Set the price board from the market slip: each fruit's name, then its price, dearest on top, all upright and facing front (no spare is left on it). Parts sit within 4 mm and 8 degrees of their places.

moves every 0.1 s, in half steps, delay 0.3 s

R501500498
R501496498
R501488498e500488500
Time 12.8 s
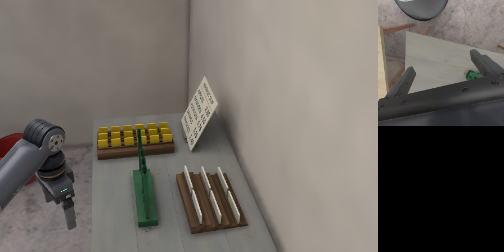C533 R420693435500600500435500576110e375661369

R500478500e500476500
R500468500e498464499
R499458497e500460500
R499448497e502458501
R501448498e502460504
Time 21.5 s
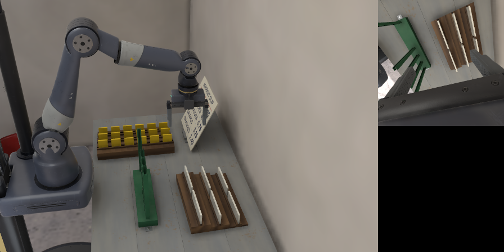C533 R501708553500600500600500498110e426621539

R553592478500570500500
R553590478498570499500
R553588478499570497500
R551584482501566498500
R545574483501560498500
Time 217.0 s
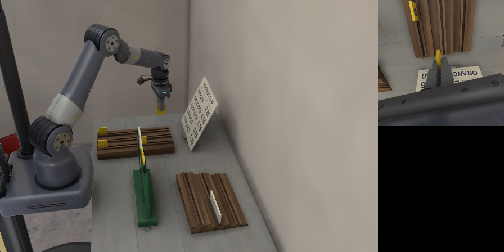C533 R470733631501600501453500588005e422631575

R494422394497466501500
R494442386498464499500
R493468384500464500500
R495486385499464502500
R496496383497464501500
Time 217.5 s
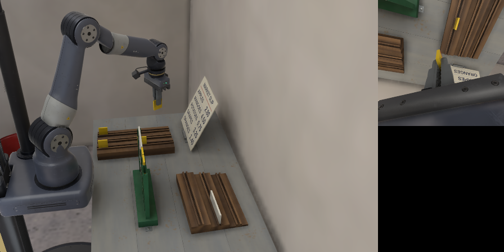C533 R468712602501600501428500570005e410617553

R495500380498462499500
R494500379498462499500
R494500379498464499500
R494500382499464502500
R497500381499462502500
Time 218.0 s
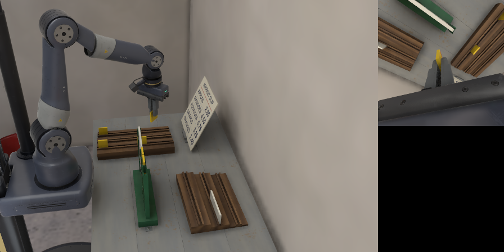C533 R467710574501600501410500544005e399612538

R497500381498462499500
R496500379498462499500
R495500380498464499500
R495500385497464501500
R495502396497468501500
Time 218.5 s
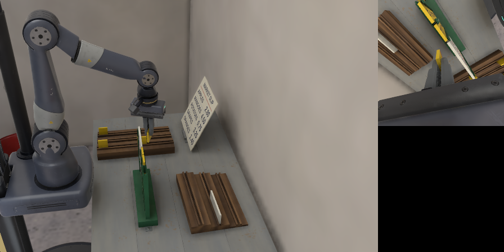C533 R465710543501600501401500511005e392611532

R498510422498476499500
R501516456498486499500
R501512482
hold
hold
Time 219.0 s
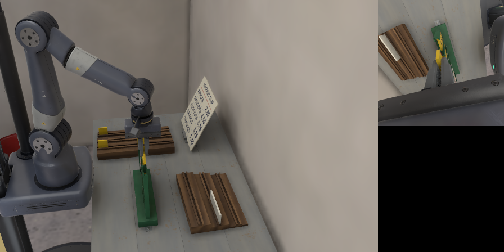C533 R464712517501600501401501483005e392611530

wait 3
R500502500
hold
R500500500
hold
hold
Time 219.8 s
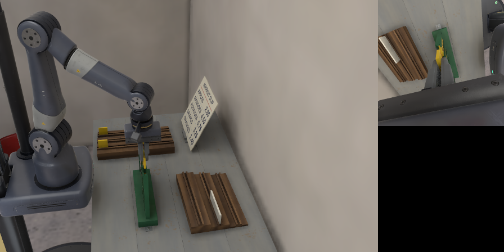C533 R464713516501600500401501483005e393611530

R500510500
R500520500
R500526500
R500526500
R500530500
R500536500
